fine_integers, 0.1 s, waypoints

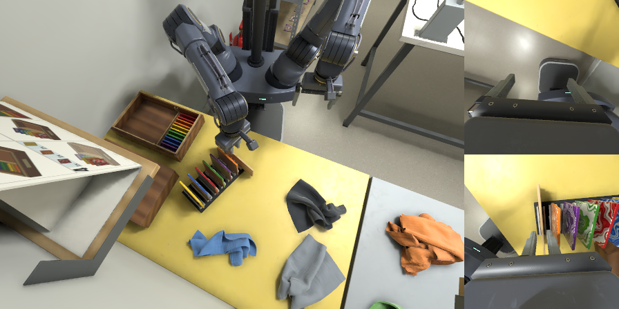R 553 -19 121, 0 0 -100, 82 -58 0, 21. L 370 232 172, 0 0 -100, 0 -100 0, 110. Base. Camera 884 56 801, -41 -10 -91, -16 99 -4
55324,-1878,12129,27911,14404,-7,2052,36970,23174,17179,31411,11,-21,11000,0,0,0

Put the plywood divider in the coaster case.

55601,-1807,8627,27920,14373,-5,1916,36980,23143,17183,31417,11,-5,11000,0,0,0
